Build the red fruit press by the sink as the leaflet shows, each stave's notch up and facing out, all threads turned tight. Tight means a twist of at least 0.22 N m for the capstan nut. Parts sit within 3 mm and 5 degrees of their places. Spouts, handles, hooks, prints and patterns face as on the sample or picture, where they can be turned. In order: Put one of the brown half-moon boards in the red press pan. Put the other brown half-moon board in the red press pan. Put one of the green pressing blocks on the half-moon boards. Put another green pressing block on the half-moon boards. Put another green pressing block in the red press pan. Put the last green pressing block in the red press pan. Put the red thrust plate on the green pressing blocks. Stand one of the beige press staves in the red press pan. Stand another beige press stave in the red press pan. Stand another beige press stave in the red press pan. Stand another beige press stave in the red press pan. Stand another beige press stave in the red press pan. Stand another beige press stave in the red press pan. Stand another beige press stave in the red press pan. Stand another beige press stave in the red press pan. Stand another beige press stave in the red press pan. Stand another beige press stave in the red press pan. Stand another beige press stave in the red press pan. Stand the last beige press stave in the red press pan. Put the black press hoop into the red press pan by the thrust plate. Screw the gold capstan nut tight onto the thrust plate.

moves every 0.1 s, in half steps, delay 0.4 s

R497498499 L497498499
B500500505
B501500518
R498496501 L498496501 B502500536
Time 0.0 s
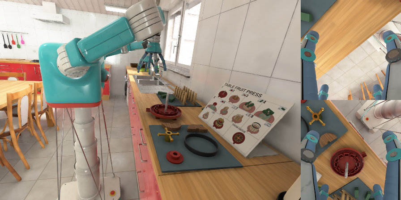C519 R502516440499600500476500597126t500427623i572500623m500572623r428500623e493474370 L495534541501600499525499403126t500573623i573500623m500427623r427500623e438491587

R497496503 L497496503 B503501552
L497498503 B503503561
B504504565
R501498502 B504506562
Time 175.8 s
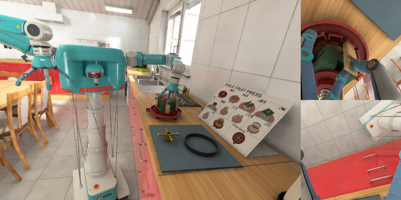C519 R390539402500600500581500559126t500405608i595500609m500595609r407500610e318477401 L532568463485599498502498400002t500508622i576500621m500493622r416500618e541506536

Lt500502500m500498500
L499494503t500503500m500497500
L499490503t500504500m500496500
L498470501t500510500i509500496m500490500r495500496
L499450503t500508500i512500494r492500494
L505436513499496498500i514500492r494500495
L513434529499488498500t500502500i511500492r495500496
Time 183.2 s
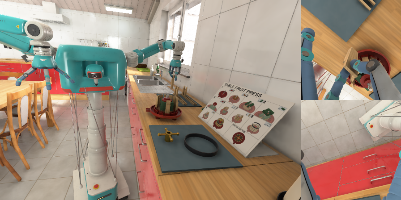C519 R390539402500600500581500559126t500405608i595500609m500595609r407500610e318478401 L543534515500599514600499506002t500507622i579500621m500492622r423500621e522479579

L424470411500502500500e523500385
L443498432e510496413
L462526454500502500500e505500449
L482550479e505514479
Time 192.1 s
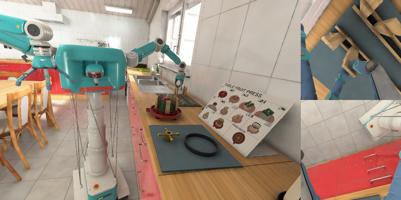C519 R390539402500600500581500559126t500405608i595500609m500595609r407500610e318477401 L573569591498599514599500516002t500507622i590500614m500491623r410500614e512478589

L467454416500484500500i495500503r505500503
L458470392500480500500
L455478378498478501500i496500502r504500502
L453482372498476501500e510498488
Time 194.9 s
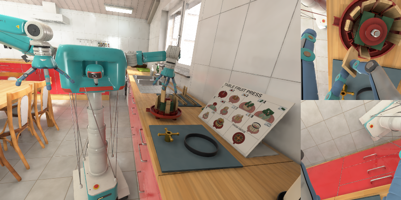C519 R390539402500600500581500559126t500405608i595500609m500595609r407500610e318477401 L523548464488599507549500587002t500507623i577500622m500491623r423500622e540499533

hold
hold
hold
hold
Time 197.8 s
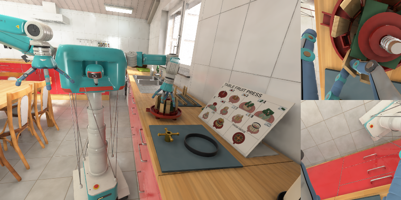C519 R390539401500600500581500559126t500405608i595500609m500595609r407500610e318477401 L524568465485599504548503588002t500507623i576500622m500491623r423500622e541507535

L498470501t500510500i507500496m500491500r493500496
L500448504501502502500t500510500i513500492m500491500r488500493
L506432515501510502500i514500491r486500491
L516430532500516500500t500504500i512500491r489500493
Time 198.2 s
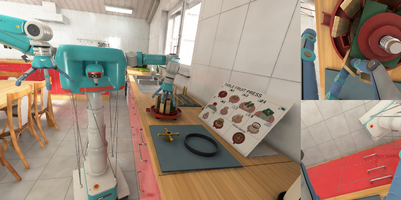C519 R390539401500600500581500559126t500405608i595500609m500595609r407500610e318477401 L524568465485599504548503588008t500510623i577500622m500488623r423500622e541507535

L535452566500516500500i508500493r491500493
L551478596500514500500i506500495r494500495
L559494614500514500500
L562498620500514500500r497500497
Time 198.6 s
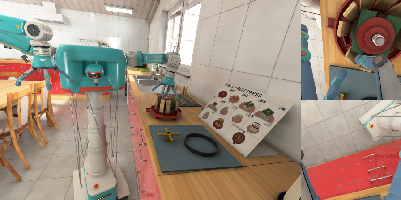C519 R390539401500600500581500559126t500405608i595500609m500595609r407500610e318477401 L525557467485599505552504585026t500519623i589500615m500480623r412500615e541503536

L562498622502518499500
L563498619502522499500
L563498619500526500500
L564498621499528498500
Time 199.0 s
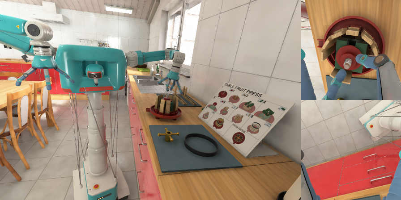C519 R390539402500600500581500559126t500405608i595500609m500595609r407500610e318477401 L536553488486599506561504579028t500521623i596500609m500479623r407500612e538496554

L564500621501528497500
L564500621502528499500e461474540
L563498619502528499500e468482533
L563498619501528497500
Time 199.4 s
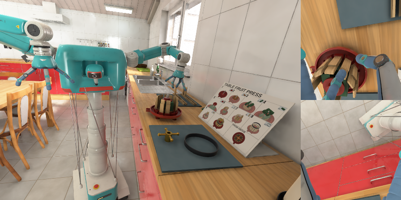C519 R390539402500600500581500559126t500405608i595500609m500595609r407500610e318477401 L550553513488599509573503568028t500521623i596500608m500479623r407500612e529486572

L562500620501528497500
L562500620500526500500
L563498619500526500500
L564498621501526497500
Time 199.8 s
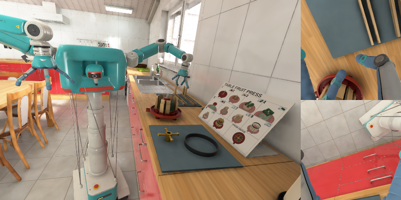C519 R390539402500600500581500559126t500405608i595500609m500595609r407500610e318477401 L565553539491599511585502552028t500521623i596500608m500479623r407500612e520480581

L562500620501524497500
L561500618500524500500
L557506607500522500500
L549518591501516497500
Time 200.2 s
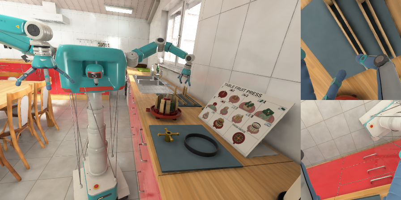C519 R390539402500600500581500559126t500405608i595500609m500595609r407500610e318477401 L579554565494599513594502535028t500521623i596500608m500479623r407500612e518478584

L534536562501512497500
L516550532
L507550512
L501542504
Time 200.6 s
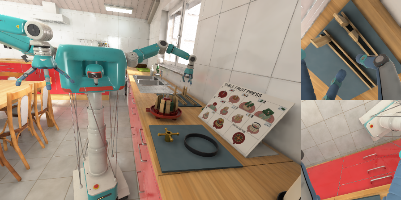C519 R390539402500600500581500559126t500405608i595500609m500595609r407500610e318477401 L591555588496599513598501520028t500521623i596500608m500479623r407500612e522483581

L501524502500502500500
L498508501500502500500
hold
hold
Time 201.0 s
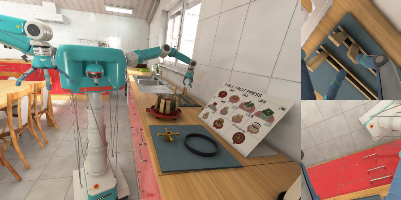C519 R390539402500600500581500559126t500405608i595500609m500595609r407500610e318477401 L595566595497599513599501516028t500521623i596500608m500479623r407500612e528490577

L500506500t500496500m500504500
L502514499500498500500t500495500m500505500
L500520500t500495500m500505500
L500520500t500495500m500505500
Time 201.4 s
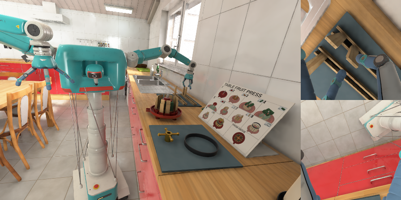C519 R390539402500600500581500559126t500405608i595500609m500595609r407500610e318477401 L595568595497599514599500515028t500521623i596500608m500479623r407500612e529491576

L498514501t500495500m500505500
L500508500t500495500m500505500
Lt500495500m500506500
Lt500495500m500506500
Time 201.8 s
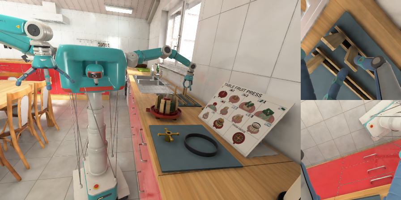C519 R390539402500600500581500559126t500405608i595500609m500595609r407500610e318477401 L595572595497599514599500516019t500516623i596500608m500484623r407500612e529493575

Lt500495500m500506500
Lt500499500m500502499
Lt500493496i498500502m500511493r498500498
L498496501t500487491i495500504m500520486r501500500
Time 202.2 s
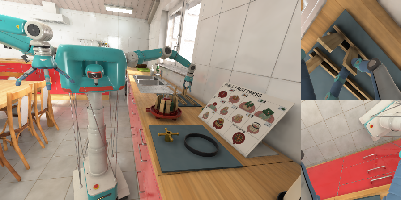C519 R390539402500600500581500559126t500405608i595500609m500595609r407500610e318477401 L595574595497599514599500516007t500510623i596500608m500489624r407500612e530494575

L498476501t500483488i495500504m500524482r503500502
L497452499t500484489i495500504m500523484r504500503
L492432490499498498500i495500504m500523484r503500502
L482426475500496500500i495500504
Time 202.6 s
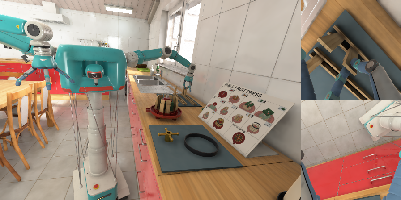C519 R390539402500600500581500559126t500405608i595500609m500595609r407500610e318477401 L595574595497599514599500516004t500508623i595500609m500491623r408500612e530494575

L464436443500496500500i494500504r501500500
L447454413500494500500i494500504e451454540
L435466398500492500500i494500504
L433472393498490501500i494500503
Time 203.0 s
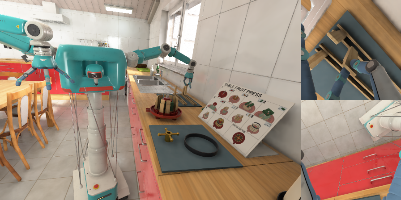C519 R390539402500600500581500559126t500405608i595500609m500595609r407500610e318477401 L594563593498599513599500517002t500507622i589500614m500492623r415500618e527489577

L431472389498490501500
L431472387500490500500
L429472390501490502500i496500502
L429472390499490503500e503502497
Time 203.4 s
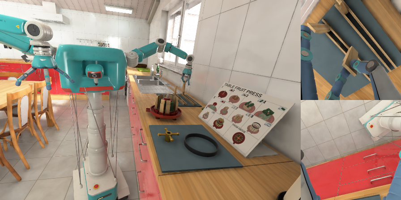C519 R390539402500600500581500559126t500405608i595500609m500595609r407500610e318477401 L582553574498599514598499522002t500507622i583500618m500492623r419500620e518480584

L431472389498488501500e512510493
L431472389498488501500
L431472389498488501500
L431474389498488501500
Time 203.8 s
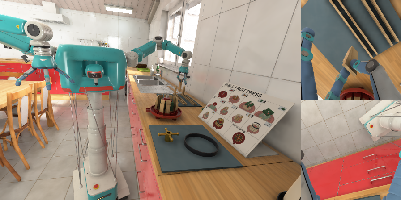C519 R390539402500600500581500559126t500405608i595500609m500595609r407500610e318477401 L567548551496599514596499528002t500507622i578500621m500492623r419500620e513475586

L431472389501490502500
L431472389501490502500
L431472389498488501500
L431472389498488501500
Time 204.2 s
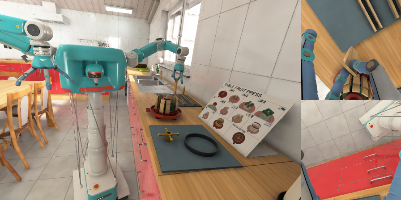C519 R390539402500600500581500559126t500405608i595500609m500595609r407500610e318477401 L552542527496599513593499536002t500507622i576500622m500492623r419500620e517477583

L431472389500490500500
L431472389500490500500e544536383
L433474393498492501500
L437480404498492501500e514508388
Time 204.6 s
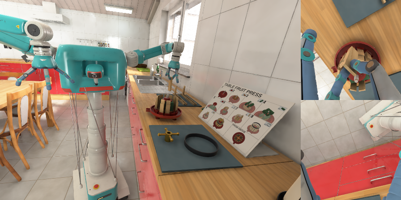C519 R390539402500600500581500559126t500405608i595500609m500595609r407500610e318477401 L537536503494599512590500543002t500507622i576500622m500492623r419500620e529485571

L452506428500494500500e506504417
L467532452500496500500e502508448
L485552478
L496560495
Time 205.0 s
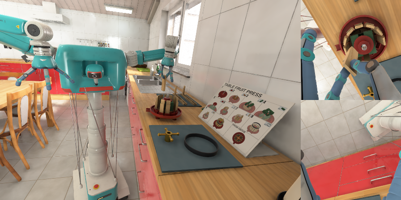C519 R390539401500600500581500559126t500405608i595500609m500595609r407500610e318477401 L523531480493599512587500549002t500507622i576500622m500492623r419500620e539493546

L499564503
L499566503
L499564503
L499562503
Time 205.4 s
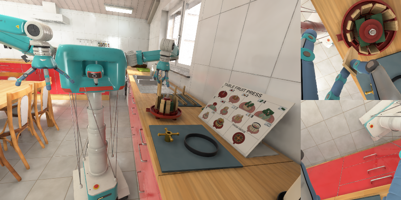C519 R390539401500600500581500559126t500405608i595500609m500595609r407500610e318477401 L517539471493599512586500551002t500507622i576500622m500492623r419500620e540495533

L499554503
L499542503
L500522500
hold
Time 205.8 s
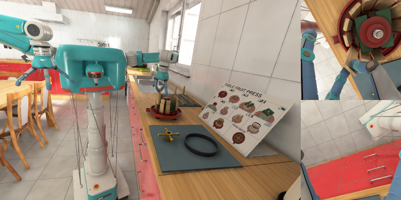C519 R390539401500600500581500559126t500405608i595500609m500595609r407500610e318477401 L517553471493599512586500551002t500507622i576500622m500492623r419500620e541501534

hold
L499496503
hold
L501500504501500502500
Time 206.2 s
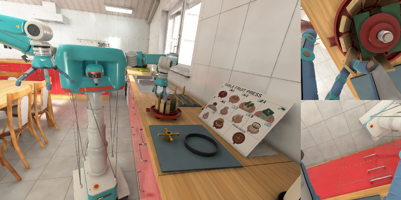C519 R390539401500600500581500559126t500405608i595500609m500595609r407500610e318477401 L517561471493599512586500551002t500507622i576500622m500492623r419500620e541505534

L504504505
L503508503501498502500
L501508502
L501508502
L499508503
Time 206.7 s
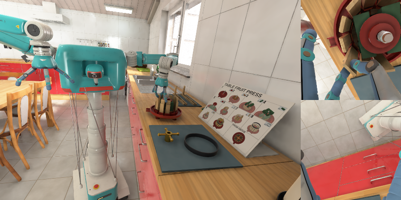C519 R390539401500600500581500559126t500405608i595500609m500595609r407500610e318477401 L517561471492599512586501551002t500507622i576500622m500492623r419500620e541505534

L498510501
L498510501
L500510500
L501508502
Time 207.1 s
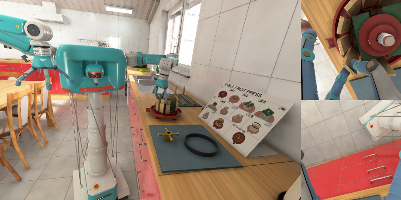C519 R390539401500600500581500559126t500405608i595500609m500595609r407500610e318477401 L518564471491599512586501552002t500507622i576500622m500492623r419500620e541506535

L499508503
L499508503
L498504501
L498500501
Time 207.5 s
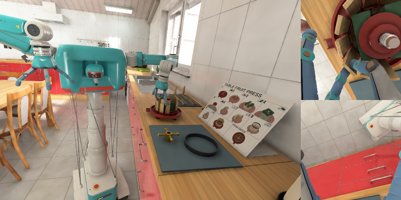C519 R390539401500600500581500559126t500405608i595500609m500595609r407500610e318477401 L518566471491599512586501552002t500507622i576500622m500492623r419500620e541507534

hold
hold
Lt500490494m500514492r498500499
L501498502t500498499m500503499r499500500
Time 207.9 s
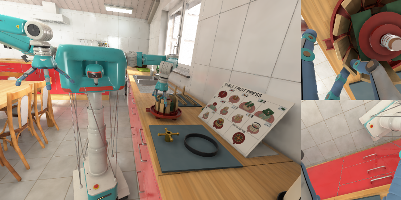C519 R390539402500600500581500559126t500405608i595500609m500595609r407500610e318477401 L518568471491599512586501552002t500507622i576500622m500492623r419500620e541508534

Lt500501500m500499500
Lt500502500m500498500
L498496501t500503499m500497499
L498490501t500506500i504500498m500494500r497500498
L499470503t500511500i512500494m500489500r492500494
L503450509i513500492m500491501r492500494
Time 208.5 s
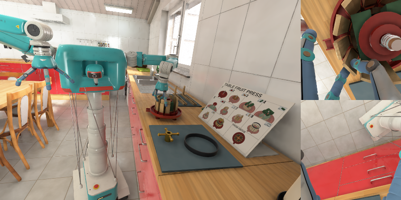C519 R390539402500600500581500559126t500405608i595500609m500595609r407500610e318477401 L518568471491599512586501552005t500509623i576500622m500491623r419500620e541508534

L510436526500504500500i511500493m500494500r491500494
L519434551500506500500i505500496r491500493
L531454583498506501500i505500496
L541478611500508500500r495500496
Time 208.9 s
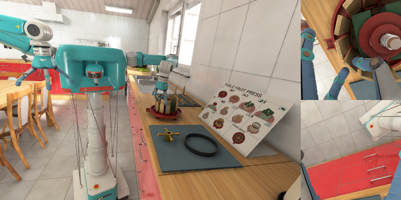C519 R390539401500600500581500559126t500405608i595500609m500595609r407500610e318477401 L518566471491599513586501552016t500515623i580500620m500485623r417500618e541507535

L546494626500508500500i505500496
L549502627500510500500i504500497
L546504626500510500500
L548502625502510499500i503500497
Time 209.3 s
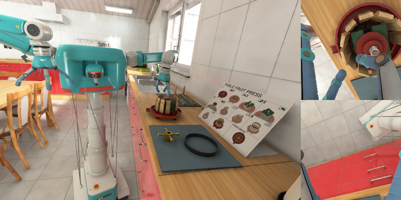C519 R390539401500600500581500559126t500405608i595500609m500595609r407500610e318477401 L522554481492599512587501549028t500521623i588500615m500480623r406500611e540499546

L548502625502510499500i503500497e426444576
L548504625500512500500i503500497
L547504628500512500500
L547504628500512500500i504500497
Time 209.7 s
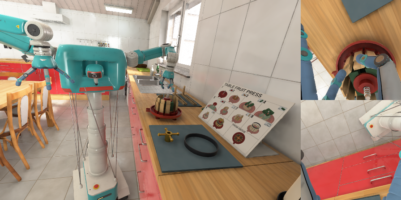C519 R390539402500600500581500559126t500405608i595500609m500595609r407500610e318477401 L532554508493599512590501543028t500521623i592500613m500479623r404500608e529486572

L548502625500512500500
L548502625502512499500e457486527
L549504627501512497500i503500497
L548504625499512498500i503500497
